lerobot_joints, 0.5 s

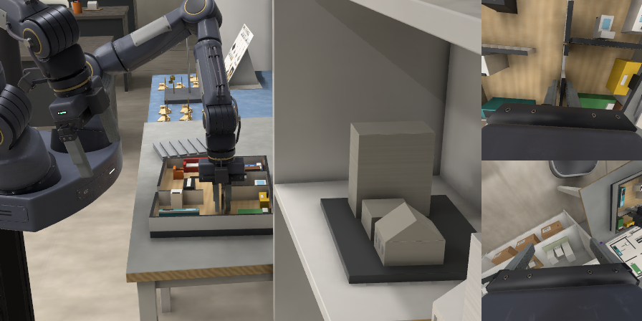R joints -5 -2 -30 104 -4 65 -25, 369 -371 338, 19 21 -96, 0 98 21, 110. L joints 9 59 24 103 -66 45 -11, 449 105 45, 0 0 -100, 96 27 0, 16. Torso joints 590. Base. Camera 888 -1392 709, -24 91 -33, 97 25 -2
{"right_j1.pos": -4.8, "right_j2.pos": -2.2, "right_j3.pos": -29.7, "right_j4.pos": 103.8, "right_j5.pos": -4.0, "right_j6.pos": 64.8, "right_j7.pos": -24.6, "right_grip.pos": 100, "left_j1.pos": 8.7, "left_j2.pos": 59.1, "left_j3.pos": 24.0, "left_j4.pos": 102.9, "left_j5.pos": -66.2, "left_j6.pos": 45.2, "left_j7.pos": -11.4, "left_grip.pos": 15, "t1.pos": 589.7, "forward.pos": 0.0, "left.pos": 0.0, "turn_left.pos": 0.0}

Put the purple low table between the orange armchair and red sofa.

{"right_j1.pos": -4.8, "right_j2.pos": -2.2, "right_j3.pos": -29.7, "right_j4.pos": 104.0, "right_j5.pos": -3.9, "right_j6.pos": 64.6, "right_j7.pos": -24.7, "right_grip.pos": 100, "left_j1.pos": 9.7, "left_j2.pos": 55.9, "left_j3.pos": 27.1, "left_j4.pos": 103.9, "left_j5.pos": -64.0, "left_j6.pos": 48.3, "left_j7.pos": -12.8, "left_grip.pos": 15, "t1.pos": 590.8, "forward.pos": -0.2, "left.pos": -0.1, "turn_left.pos": 0.0}
